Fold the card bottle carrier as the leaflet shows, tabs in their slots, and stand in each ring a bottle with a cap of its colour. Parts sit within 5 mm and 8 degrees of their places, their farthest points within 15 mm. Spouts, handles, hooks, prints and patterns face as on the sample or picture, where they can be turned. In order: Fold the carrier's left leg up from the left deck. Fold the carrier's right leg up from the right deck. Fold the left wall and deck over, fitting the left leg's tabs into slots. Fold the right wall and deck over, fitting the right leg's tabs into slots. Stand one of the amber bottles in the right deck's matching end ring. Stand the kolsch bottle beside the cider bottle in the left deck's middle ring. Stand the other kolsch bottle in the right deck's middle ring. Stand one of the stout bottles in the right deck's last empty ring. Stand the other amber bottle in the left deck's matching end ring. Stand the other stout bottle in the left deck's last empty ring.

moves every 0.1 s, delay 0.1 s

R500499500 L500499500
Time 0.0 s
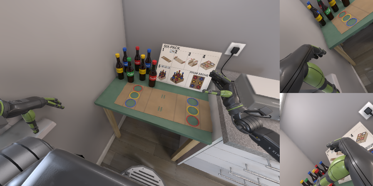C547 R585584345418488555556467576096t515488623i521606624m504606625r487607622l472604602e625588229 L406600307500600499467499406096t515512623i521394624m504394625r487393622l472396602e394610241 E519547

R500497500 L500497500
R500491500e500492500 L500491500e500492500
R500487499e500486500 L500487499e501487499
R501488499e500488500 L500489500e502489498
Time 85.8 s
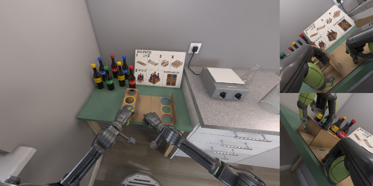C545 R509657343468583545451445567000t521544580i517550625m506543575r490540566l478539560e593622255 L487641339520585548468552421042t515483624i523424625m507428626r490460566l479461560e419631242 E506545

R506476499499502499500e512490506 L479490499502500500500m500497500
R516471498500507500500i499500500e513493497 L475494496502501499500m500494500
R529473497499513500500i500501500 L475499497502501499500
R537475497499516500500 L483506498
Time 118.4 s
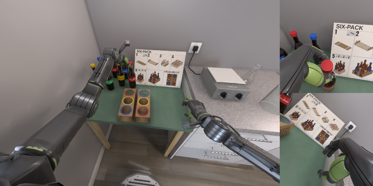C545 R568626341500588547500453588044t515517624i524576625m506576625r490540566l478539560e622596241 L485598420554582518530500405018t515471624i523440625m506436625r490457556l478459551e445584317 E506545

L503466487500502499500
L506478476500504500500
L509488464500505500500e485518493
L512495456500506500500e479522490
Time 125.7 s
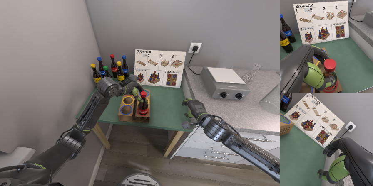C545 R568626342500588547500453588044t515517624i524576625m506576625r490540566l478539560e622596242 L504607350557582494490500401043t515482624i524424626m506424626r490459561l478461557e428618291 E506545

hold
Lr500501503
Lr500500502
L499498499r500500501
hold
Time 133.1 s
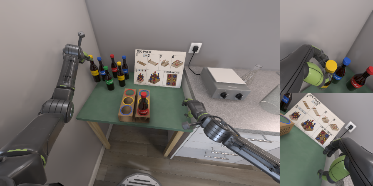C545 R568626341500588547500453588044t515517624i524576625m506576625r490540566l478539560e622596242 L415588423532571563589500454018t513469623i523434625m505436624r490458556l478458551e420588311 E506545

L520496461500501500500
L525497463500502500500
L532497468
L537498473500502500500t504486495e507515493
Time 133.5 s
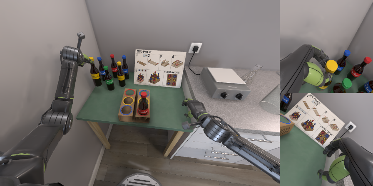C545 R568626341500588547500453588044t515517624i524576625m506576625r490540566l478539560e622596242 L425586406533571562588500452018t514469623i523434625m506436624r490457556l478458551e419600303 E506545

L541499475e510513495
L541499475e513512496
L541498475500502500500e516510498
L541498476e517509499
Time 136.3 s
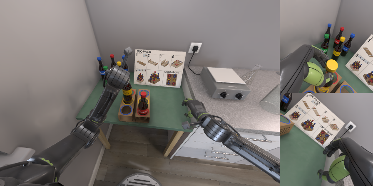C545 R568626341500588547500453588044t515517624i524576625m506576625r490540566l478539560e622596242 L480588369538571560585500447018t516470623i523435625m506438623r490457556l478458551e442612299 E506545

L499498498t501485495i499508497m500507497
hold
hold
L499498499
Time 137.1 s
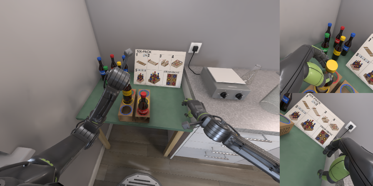C545 R568626341500588547500453588044t515517624i524576625m506576625r490540566l478539560e622596242 L481589368538571560585500447018t515469623i523435625m506438624r490457556l478458551e442613299 E506545

L499504499
L498506499
L499508499
L499508500
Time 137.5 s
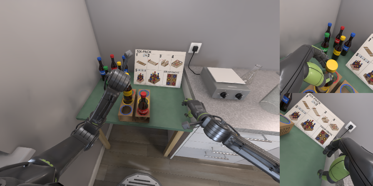C545 R568626342500588547500453588044t515517624i524576625m506576625r490540566l478539560e622596243 L481590369538570561585500447018t517469623i524435625m506438623r490457556l478458551e442615298 E506545

hold
L500507501
hold
L500506500
L500502500t499486496
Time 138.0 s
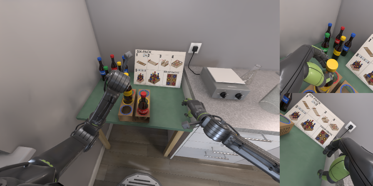C545 R568626342500588547500453588044t515517624i524576625m506576625r490540566l478539560e622596243 L481590369538569561585500447018t518469623i524435624m506438623r490457556l478458551e441615298 E506545

L500498501
L500494501
L499491499
hold
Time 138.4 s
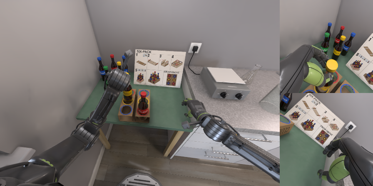C545 R568626342500588547500453588044t515517624i524576625m506576625r490540566l478539560e622596242 L481589369538571560585500447018t516469623i523435625m506437624r490457556l478458551e442614298 E506545

L499494497
L499496498501500500500
hold
hold
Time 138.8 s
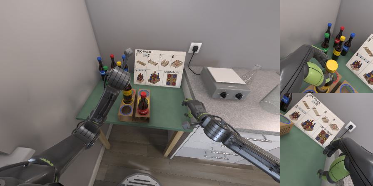C545 R568626341500588547500453588044t515517624i524576625m506576625r490540566l478539560e622596242 L481588368538571560585500447018t515469623i523435625m506437624r490457556l478458551e443613299 E506545

L498497498
L499498496
hold
L499498496
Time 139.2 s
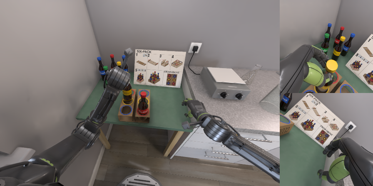C545 R568626341500588547500453588044t515517624i524576625m506576625r490540566l478539560e622596242 L481588368538571560585500447018t515469623i523435625m506437624r490457556l478458551e443613298 E506545

L499498496
L499499496
L499499496e497499500
L499499497e496499500
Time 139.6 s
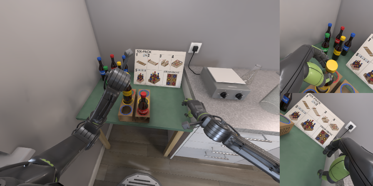C545 R568626341500588547500453588044t515517624i524576625m506576625r490540566l478539560e622596242 L481588367538570560585500447018t515469623i523435625m506437624r490457556l478458551e443614298 E506545

L498501498
L499505498
L499506498
L499505498
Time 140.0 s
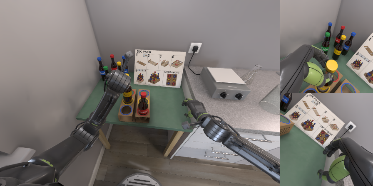C545 R568626341500588547500453588044t515517624i524576625m506576625r490540566l478539560e622596242 L481591366538571560585500447018t515469623i523435625m506437624r490457556l478458551e441615296 E506545

hold
hold
L498498499
Lt503485496i499507498
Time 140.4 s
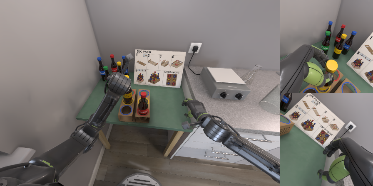C545 R568626341500588547500453588044t515517624i524576625m506576625r490540566l478539560e622596242 L481592366538571560585500447018t515469623i523435625m506437624r490457556l478458551e441615296 E506545

L499499498
L499505498
L499512498
L499518499
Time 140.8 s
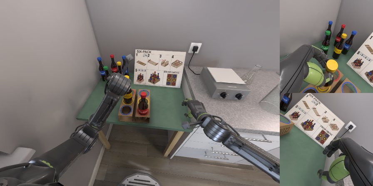C545 R568626341500588547500453588044t515517624i524576625m506576625r490540566l478539560e622596242 L481595366538571560585500447018t516469624i523435625m506437624r490457556l478458551e440617294 E506545

L499521499
L499520498e492508489
L499517498
L498512499
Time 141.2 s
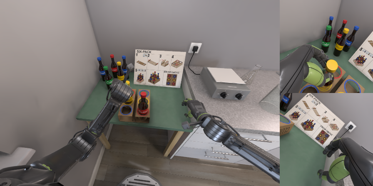C545 R568626341500588547500453588044t515517624i524576625m506576625r490540566l478539560e622596242 L481603366538571560585500447018t516469624i523435625m506437624r490457556l478458551e438620290 E506545

L499506499
L499502498
hold
hold
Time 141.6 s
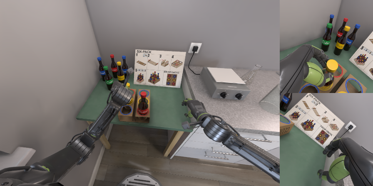C545 R568626342500588547500453588044t515517624i524576625m506576625r490540566l478539560e622596242 L481606367538570561585500447018t516469624i523435625m506437624r490457556l478458551e437622288 E506545

hold
L499502499t500493498i499504499m500504498
Lt499500500i499500500m500500501
Lt500502500i500498500m500498500
Lt500504500i500496500m500496500
Lt500511500i501491500m500490500r500501502l500501501
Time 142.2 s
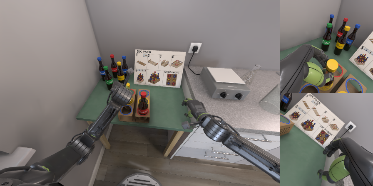C545 R568626342500588547500453588044t515517624i524576625m506576625r490540566l478539560e622596243 L481607367538570560585500447021t516470624i523433625m506437624r490457556l478458551e437622288 E506545

Lt499510500i500490500m500491501r500501504l500500503
L499499499i500491500m500493501l500501503
Li500495500m500497501r500501506l501502506
Lr500501505
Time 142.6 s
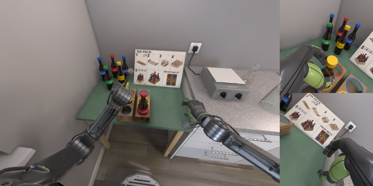C545 R568626342500588547500453588044t515517624i524576625m506576625r490540566l478539560e622596242 L481607367538570560585500447042t516481624i523422625m506427625r490458560l478459554e437622287 E506545

Lr500501505l500500503
Li500502500m500499500r500500502l500500502
L499498499r500500501
Li500503500
Li500503500
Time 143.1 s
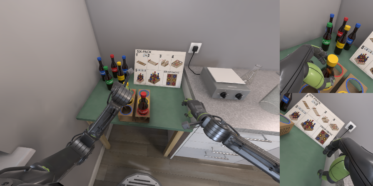C545 R568626342500588547500453588044t515517624i524576625m506576625r490540566l478539560e622596242 L481607367538570560585500447044t515482624i524420625m506425625r490460566l478461559e437622287 E506545

hold
Li500503500
hold
L499495498
L498488496
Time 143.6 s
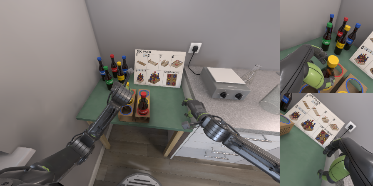C545 R568626342500588547500453588044t515517624i524576625m506576625r490540566l478539560e622596242 L481607366538570560585500447043t515482624i524423625m506424625r490460566l478461559e437622287 E506545

L496479494t500501500i500500501
L495471492i500499500
L494470494500503501500
L492477497500507501500i500501500e493490512
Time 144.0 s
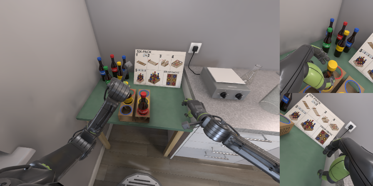C545 R568626342500588547500453588044t515517624i524576625m506576625r490540566l478539560e622596242 L480597364538570560584500446044t515482624i524423626m506424625r490460566l478461559e439620291 E506545

L490486501499510501500i500501500e485493507
L489493505499514502500t500500501
L490496507500517502500
L490497507500517502500
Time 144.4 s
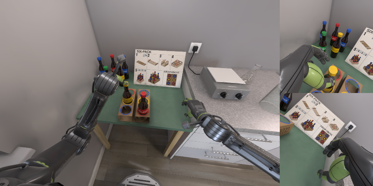C545 R567626342500588547500453588044t515517624i524576625m506576625r490540566l478539560e622596242 L476592365546572551573502432043t515483624i524424625m506424625r490460566l478461559e433616294 E506545

L490497508500517502500
L490497508499517502500
L490498507499517502500
L490497507500517501500
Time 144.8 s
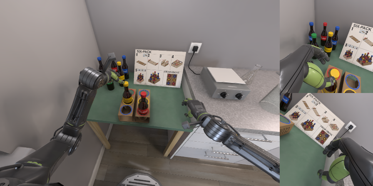C545 R568626342500588547500453588044t515517624i524576625m506576625r490540566l478539560e622596242 L473591369556575537553503415043t515482625i524424625m506424625r490460566l478461559e424614293 E506545

L490497508500517501500
L491497508500517502500
L491497508500517502500
L491497508500517502500
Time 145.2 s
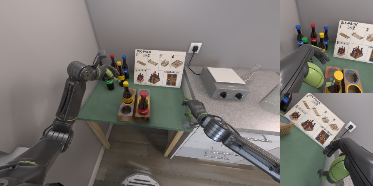C545 R568626342500588547500453588044t515517624i524576625m506576625r490540566l478539560e622596242 L470591372561577521528503404043t515482625i524424625m506424625r490460566l478461559e417611294 E506545

L491497507500517502500
L491497507499517502500
L492497507499517502500
L492498508500517502500
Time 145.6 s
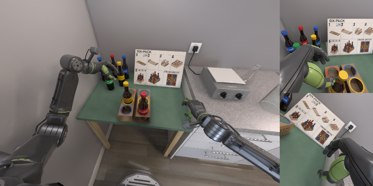C545 R568626342500588547500453588044t515517624i524576625m506576625r490540566l478539560e622596242 L466590375562579503502503400043t515482625i524424625m506424625r490460566l478461559e413605297 E506545

L492498508500517502500
L492497507500517502500
L493497507500517502500
L493498508500517502500
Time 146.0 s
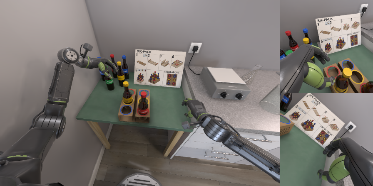C545 R568626342500588547500453588044t515517624i524576625m506576625r490540566l478539560e622596242 L462589379557581484472501404043t515482625i524424625m506424625r490460566l478461559e412596304 E506545

L491499510500515502500
L486500513500512502500
L483502514500508501500
L483503513
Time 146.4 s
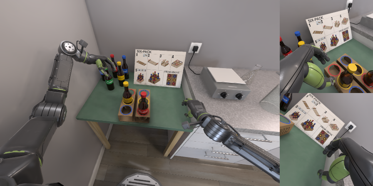C545 R568626341500588547500453588044t515517624i524576625m506576625r490540566l478539560e622596242 L457590384552582474455500411043t515482625i524424625m506424625r490460566l478461559e414588309 E506545

L488503509
L494501503
hold
hold
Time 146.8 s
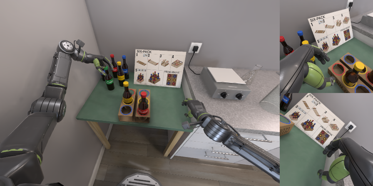C545 R568626341500588547500453588044t515517624i524576625m506576625r490540566l478539560e622596242 L453591387551582473454500411043t515482625i524424625m506424625r490460566l478461559e415584311 E506545

hold
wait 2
L501499500
hold
hold
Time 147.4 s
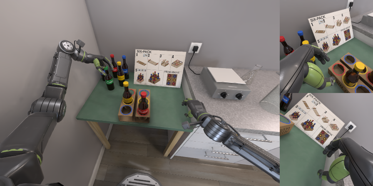C545 R568626341500588547500453588044t515517624i524576625m506576625r490540566l478539560e622596242 L453591387551582474454500411043t515482625i524424625m506424625r490460566l478461559e415584311 E506545

hold
B502500500
B510500500
B521500500
B531500501
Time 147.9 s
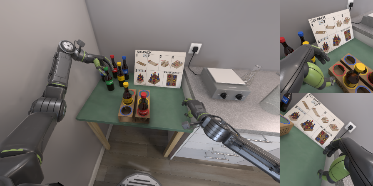C545 R568625342500588547500453588044t515517624i524576625m506576625r490540566l478539560e622596243 L453590388551582474454501411043t515482625i524424625m506424625r490460566l478461559e415584312 E506545

B540500501
B546500500
B549500500
B549500501
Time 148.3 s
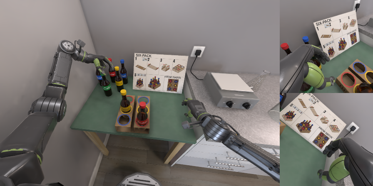C545 R568626342500588547500453588044t515517624i524576625m506576625r490540566l478539560e622596240 L453591388551582474454500411043t515482625i524424625m506424625r490460566l478461559e415584309 E506545

B548500501
B544500501
B537500500
L499498497 B529500500
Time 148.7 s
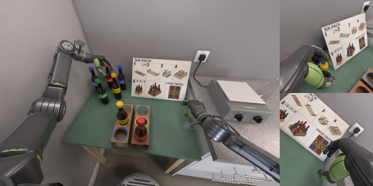C545 R568626341500588547500453588044t515517624i524576625m506576625r490540566l478539560e622596239 L453591387551582474454500411043t515482625i524424625m506424625r490460566l478461559e415584308 E506545

B519500500
B509500501
hold
hold
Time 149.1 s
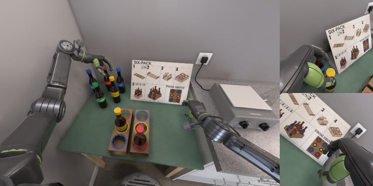C545 R567626340500588547500453588044t515517624i524576625m506576625r490540566l478539560e622596240 L453591386551582474454500411043t515482625i524424625m506424625r490460566l478461559e414584309 E506545

hold
hold
hold
hold
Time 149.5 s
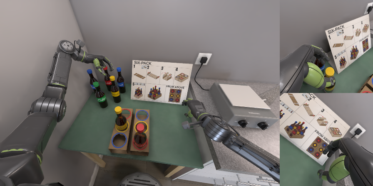C545 R568626342500588547500453588044t515517624i524576625m506576625r490540566l478539560e622596242 L453591388551582474454500411043t515482625i524424625m506424625r490460566l478461559e415584311 E506545

hold
hold
hold
L501505500
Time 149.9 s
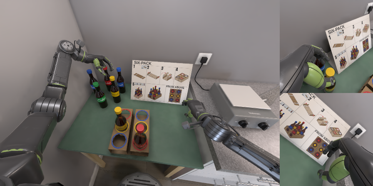C545 R568626341500588547500453588044t515517624i524576625m506576625r490540566l478539560e622596242 L453591387551582474454500411043t515482625i524424625m506424625r490460566l478461559e415584311 E506545

L502511501
L503516501
L504518500t500498500
L504522498t500493499i500503500m500502500
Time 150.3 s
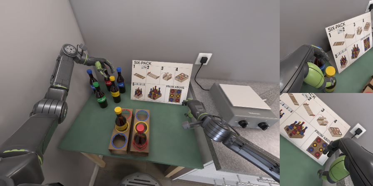C545 R568626341500588547500453588044t515517624i524576625m506576625r490540566l478539560e622596242 L454598388551582473454500411043t515482625i524424625m506424625r490460566l478461559e416587310 E506545

L504523498t500495500i500505500m500504500
L503521497t500495500i500505500m500505500
L503516497t500496500i500505500m500505500
L501508498t500496500i500505500m500505500
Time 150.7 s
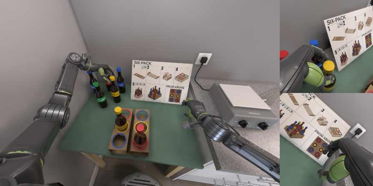C545 R568626341500588547500453588044t515517624i524576625m506576625r490540566l478539560e622596242 L456607387551582474454500411031t516475625i524430625m506430625r490460566l478461559e417592308 E506545

L500502499t499496500i500505500m500505500
Lt499496500i500505500m500505500
Lt500496500i500505500m500500501
Lt500498500i500505500m500499500
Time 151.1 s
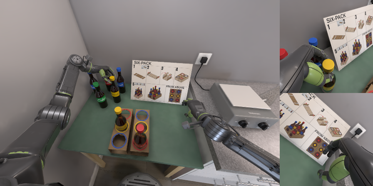C545 R568626341500588547500453588044t515517624i524576625m506576625r490540566l478539560e622596242 L456608387551582474454500411023t515472625i524435626m506434625r490460566l478461559e417592308 E506545

Lt501493498i500503499m500504498
Lt501486495i499506497m500508497r500500497l501500497
Lt502480493i498509496m500510496
Li498510497r500500497
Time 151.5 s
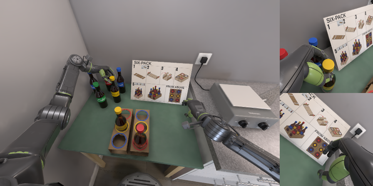C545 R568626341500588547500453588044t515517624i524576625m506576625r490540566l478539560e622596242 L456608387551582474454500411020t515470624i524436625m506435625r490460564l479461558e417592308 E506545

Lm499509497r500500497l501499498
Ll501499498
Lr500500497l500499498
hold
Lr500499497l500500498
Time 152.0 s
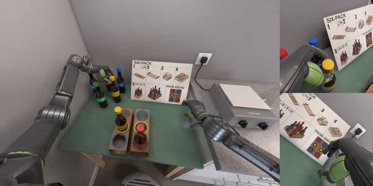C545 R568626341500588547500453588044t515517624i524576625m506576625r490540566l478539560e622596242 L456608387551582474454500411019t515469624i523436625m506435625r490460560l479460554e417592308 E506545

hold
Lr500499498l500499498
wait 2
L500495499r499499499l500499499
L500490499
L500481499
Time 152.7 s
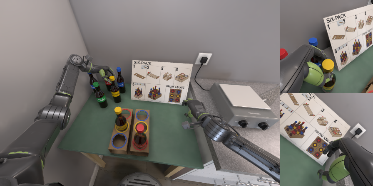C545 R568626341500588547500453588044t515517624i524576625m506576625r490540566l478539560e622596242 L456608387551582473454500411019t514470624i523436625m506435625r490458557l478458552e417592308 E506545

L500473498
L500464498
L500460498
L504463493
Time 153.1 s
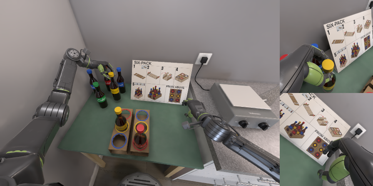C545 R568626341500588547500453588044t515517624i524576625m506576625r490540566l478539560e622596242 L456598387551582474454500411019t514470624i523436625m506435625r490458556l478458551e416588309 E506545

L509471486
L516482477
L523491468
L527495463
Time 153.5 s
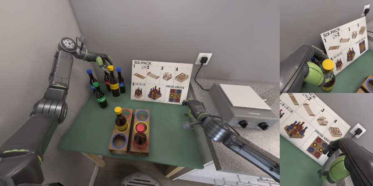C545 R568626341500588547500453588044t515517624i524576625m506576625r490540566l478539560e622596242 L460586382551582474454500411019t514470624i523436625m506435625r490458556l478458551e415587309 E506545

L527497462
L527497462
L527497462
L528498462
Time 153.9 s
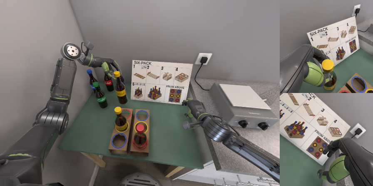C545 R568626341500588547500453588044t515517624i524576625m506576625r490540566l478539560e622596242 L472586365551582474455500411019t514470624i523436625m506435625r490458556l478458551e415597304 E506545

L528498462
L528497462
L527497462499500500500
L527498462
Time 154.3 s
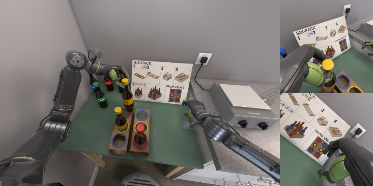C545 R568626341500588547500453588044t515517624i524576625m506576625r490540566l478539560e622596242 L484586349551582474455501411019t514470624i523436625m506435625r490458556l478458551e416604300 E506545

L526498463500500500500
L525498465
L523498468
L518498473
